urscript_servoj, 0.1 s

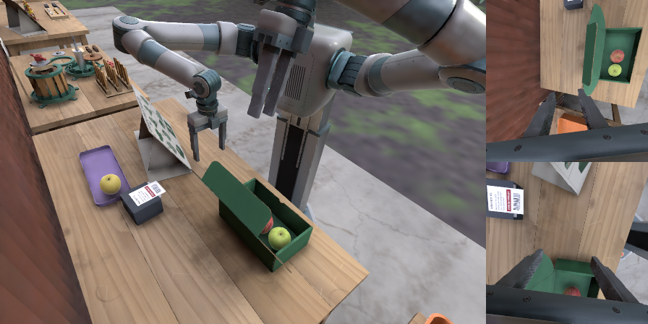R joints 99 29 -103 129 -89 78 20, 442 -89 242, 0 1 -100, -98 20 0, 98. L joints 125 41 -86 105 105 -100 -24, 576 204 588, 35 -1 -94, -94 1 -35, 46. Torso joints 776. Base. Camera 984 467 868, -61 -45 -66, -63 78 5
servoj([1.7365, 0.5129, -1.7942, 2.2561, -1.5542, 1.3646, 0.3551]) # right
rq_move(59) # right
servoj([2.1880, 0.7087, -1.5052, 1.8329, 1.8261, -1.7385, -0.4231]) # left
rq_move(163) # left
set_torso([0.776])
set_base([0.000, 0.000, 0.0000])

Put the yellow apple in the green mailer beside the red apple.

servoj([1.7421, 0.6588, -1.8059, 2.1348, -1.5272, 1.3900, 0.0865]) # right
set_base([0.000, 0.000, -0.0001])
